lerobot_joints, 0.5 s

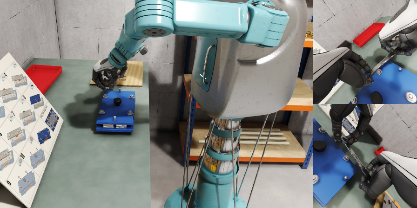R joints 62 49 -82 125 27 -77 76, 438 -166 94, 0 0 -100, 100 6 0, 0, tips 17 40 106, 20 50 107, 7 45 63. L joints 105 10 -125 100 46 -38 101, 469 -57 122, -8 -19 -98, -91 42 -1, 16, tips 15 -30 125, 23 -62 125, 7 -61 125. Torso joints 350. Base. Camera 466 1002 635, -15 -86 -49, -99 15 5
{"right_j1.pos": 62.4, "right_j2.pos": 48.8, "right_j3.pos": -82.5, "right_j4.pos": 125.1, "right_j5.pos": 26.6, "right_j6.pos": -77.5, "right_j7.pos": 76.4, "right_grip.pos": 0, "right_thumb_x.pos": 16.9, "right_thumb_y.pos": 40.2, "right_thumb_z.pos": 106.3, "right_index_x.pos": 19.6, "right_index_y.pos": 49.9, "right_index_z.pos": 107.5, "right_middle_x.pos": 6.5, "right_middle_y.pos": 45.2, "right_middle_z.pos": 62.9, "left_j1.pos": 104.7, "left_j2.pos": 9.7, "left_j3.pos": -124.6, "left_j4.pos": 100.3, "left_j5.pos": 45.8, "left_j6.pos": -37.5, "left_j7.pos": 100.5, "left_grip.pos": 17, "left_thumb_x.pos": 15.0, "left_thumb_y.pos": -30.0, "left_thumb_z.pos": 124.6, "left_index_x.pos": 23.3, "left_index_y.pos": -61.8, "left_index_z.pos": 125.5, "left_middle_x.pos": 6.7, "left_middle_y.pos": -60.8, "left_middle_z.pos": 125.3, "t1.pos": 350.3, "forward.pos": 0.0, "left.pos": 0.0, "turn_left.pos": 0.0}

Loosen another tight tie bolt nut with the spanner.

{"right_j1.pos": 59.8, "right_j2.pos": 47.9, "right_j3.pos": -84.1, "right_j4.pos": 121.5, "right_j5.pos": 23.8, "right_j6.pos": -74.2, "right_j7.pos": 76.9, "right_grip.pos": 0, "right_thumb_x.pos": 18.8, "right_thumb_y.pos": 47.1, "right_thumb_z.pos": 102.4, "right_index_x.pos": 20.8, "right_index_y.pos": 43.7, "right_index_z.pos": 103.3, "right_middle_x.pos": 6.5, "right_middle_y.pos": 44.5, "right_middle_z.pos": 63.3, "left_j1.pos": 100.4, "left_j2.pos": 9.0, "left_j3.pos": -125.3, "left_j4.pos": 97.0, "left_j5.pos": 42.9, "left_j6.pos": -36.4, "left_j7.pos": 100.9, "left_grip.pos": 14, "left_thumb_x.pos": 15.0, "left_thumb_y.pos": -31.5, "left_thumb_z.pos": 124.3, "left_index_x.pos": 23.6, "left_index_y.pos": -60.8, "left_index_z.pos": 125.2, "left_middle_x.pos": 6.7, "left_middle_y.pos": -59.1, "left_middle_z.pos": 125.1, "t1.pos": 373.6, "forward.pos": -0.1, "left.pos": 0.0, "turn_left.pos": 0.0}
